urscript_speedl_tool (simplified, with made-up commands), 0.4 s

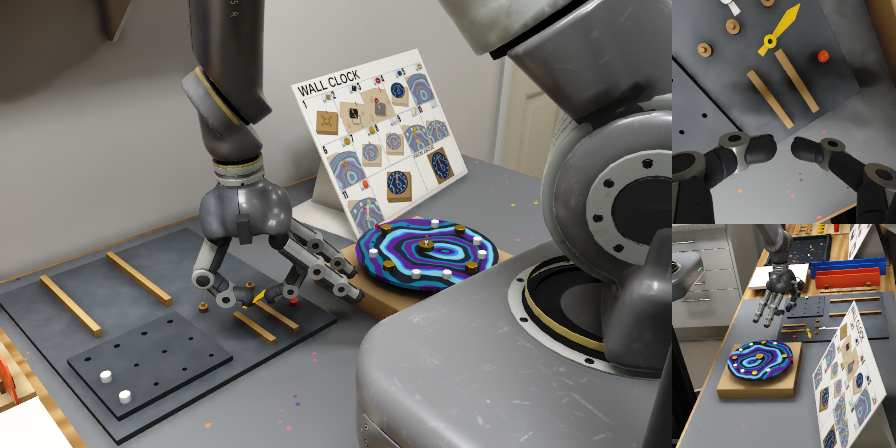R -104 456 693, 7 100 1, 99 -7 11, 12, tips 0 -19 158, 30 124 158, 0 17 160, -30 124 158. Base. Camera 529, 0 44 90, 100 1 0

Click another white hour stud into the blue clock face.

speedl(in_tool([-0.151, -0.221, 0.014, 0.01, -0.01, 0.12]), a=5)
rq_move(234)
set_thumb([0.000, 0.000, 0.000])
set_index([0.000, 0.000, 0.000])
set_middle([0.000, 0.000, 0.000])
set_ring([0.000, 0.000, 0.000])
set_base([0.000, 0.000, 0.000])
